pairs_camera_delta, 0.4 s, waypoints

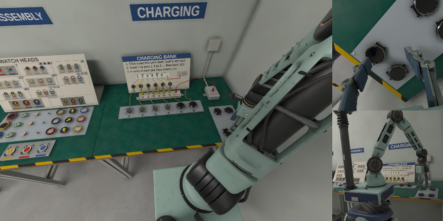R 371 73 681, 0 60 80, 42 -72 55, 74. Base. Camera 651, 0 -61 -79

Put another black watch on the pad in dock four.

position x=+64 y=+15 z=-11 rotation rx=+0.0 ry=-6.4 rz=-9.3 | base forward=+0 left=+0 turn_left=+0.0
